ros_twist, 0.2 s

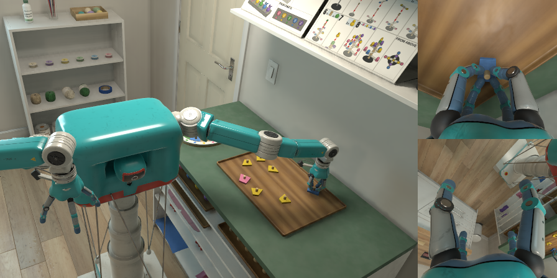R 341 -245 323, 0 0 -100, 0 100 0, 126, tips 0 -73 123, 72 0 123, 0 72 123, -72 0 123. L 330 773 32, 0 0 -100, -100 0 0, 18, tips 0 15 123, 16 0 123, 0 -16 123, -16 0 123. Base. Camera 1119 -318 1094, -69 44 -57, 48 87 9

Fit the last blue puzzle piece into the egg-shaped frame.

right_twist: {linear: {x: 0.000, y: 0.000, z: 0.000}, angular: {x: 0.00, y: 0.00, z: 0.00}}
right_gripper: {position: 0.126}
right_thumb: {thumb_x: 0.000, thumb_y: 0.000, thumb_z: 0.000}
right_index: {index_x: 0.000, index_y: 0.000, index_z: 0.000}
right_middle: {middle_x: 0.000, middle_y: 0.000, middle_z: 0.000}
right_ring: {ring_x: 0.000, ring_y: 0.000, ring_z: 0.000}
left_twist: {linear: {x: 0.000, y: 0.001, z: -0.011}, angular: {x: 0.00, y: 0.00, z: 0.00}}
left_gripper: {position: 0.010}
left_thumb: {thumb_x: 0.000, thumb_y: -0.009, thumb_z: 0.000}
left_index: {index_x: -0.008, index_y: 0.000, index_z: 0.001}
left_middle: {middle_x: 0.000, middle_y: 0.010, middle_z: 0.000}
left_ring: {ring_x: 0.006, ring_y: 0.000, ring_z: 0.000}
cmd_vel: {linear: {x: 0.000, y: 0.000}, angular: {z: 0.00}}
